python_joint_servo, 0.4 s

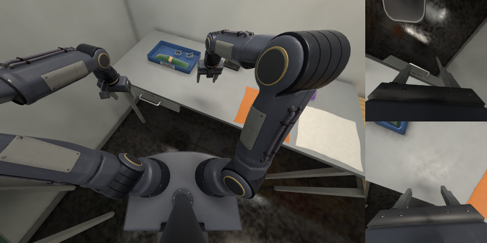R joints -37 34 -30 87 -6 57 14, 532 -127 1003, 17 0 -98, 0 -100 0, 76. L joints 52 12 58 107 -34 66 18, 408 280 1015, 9 0 -100, 0 100 0, 76. Torso joints 495. Base. Head 0 63. Camera 34 1 1488, 45 0 -89, 0 -100 0
right.servo_j([-0.639, 0.601, -0.517, 1.511, -0.112, 0.992, 0.238])
right.gripper.move(0.076)
left.servo_j([0.914, 0.214, 1.020, 1.872, -0.596, 1.160, 0.314])
left.gripper.move(0.076)
torso.move(0.495)
base.move(0.000, 0.000, 0.000)
head.move(-0.002, 1.100)

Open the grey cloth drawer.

right.servo_j([-0.638, 0.604, -0.516, 1.508, -0.111, 0.993, 0.238])
left.servo_j([0.912, 0.218, 1.019, 1.870, -0.600, 1.162, 0.316])
base.move(-0.044, -0.039, 0.088)
